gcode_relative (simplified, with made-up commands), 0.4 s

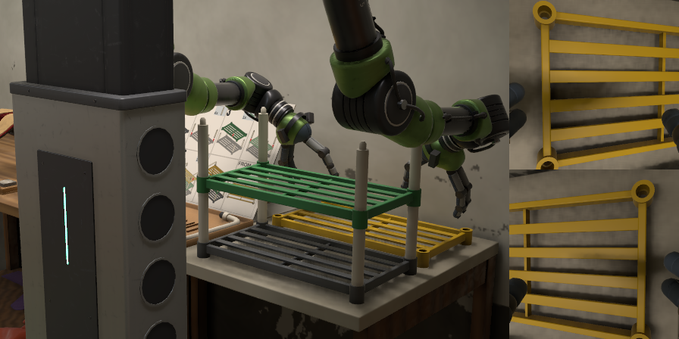R 634 -147 121, 30 29 -91, 8 -96 -28, 109, tips 0 -64 146, 12 63 147, -12 62 147. L 626 157 119, 29 -29 -91, -10 -96 28, 110, tips 0 64 146, 12 -62 147, -12 -62 147. Base. Camera -827 -894 541, 75 63 -22, 65 -76 1

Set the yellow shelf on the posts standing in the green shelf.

T1 G91 G1 X-1.1 Y6.3 Z-45.3 A0.0 B0.0 C0.0 S109.1
T2 G91 G1 X0.6 Y-5.4 Z-46.6 A0.0 B0.0 C0.0 S109.4
